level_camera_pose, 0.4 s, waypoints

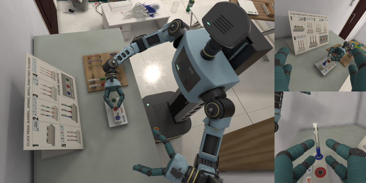R -18 758 308, 18 9 -98, -98 7 -17, 20, tips 18 -18 131, 19 18 131, -19 18 131, -19 -18 131. L 107 569 72, -79 30 54, 45 -32 83, 112, tips 19 66 131, 19 -66 131, -19 -66 131, -19 66 131. Base. Camera 875, 11 88 45, 99 -12 0
R495689327518509402402507483020t500500500i500500500m500500500r500500500 L527642268421530554545468583112t500500500i500500500m500500500r500500500 B500500500

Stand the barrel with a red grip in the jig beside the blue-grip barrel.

R489690341490553416410531530020i500501500
